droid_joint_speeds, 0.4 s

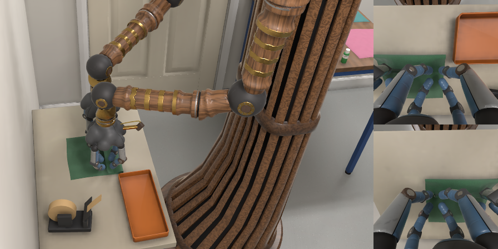R joints 56 22 -105 86 21 -81 1, 491 -70 41, 0 0 -100, 70 71 0, 28, tips 0 -24 179, 24 0 179, 0 23 179, -24 0 179. L joints -30 -1 8 86 0 -85 -22, 490 73 40, 0 0 -100, -72 70 0, 28, tips 0 24 179, 23 0 179, 0 -23 179, -24 0 179. Torso joints 633. Base. Camera 613 1172 1213, -25 -70 -67, -96 25 10

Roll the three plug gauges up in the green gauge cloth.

[-0.56, 0.09, 0.62, -0.22, 0.12, -0.03, -0.12, 0.85, 0.000, 0.000, 0.000, 0.000, 0.000, 0.000, 0.000, 0.000, 0.000, 0.000, 0.000, 0.000, 0.10, 0.29, 0.06, -0.23, -0.05, -0.06, -0.15, 0.85, 0.000, 0.000, 0.000, 0.000, 0.000, 0.000, 0.000, 0.000, 0.000, 0.000, 0.000, 0.000, -0.002, 0.000, 0.000, 0.000]
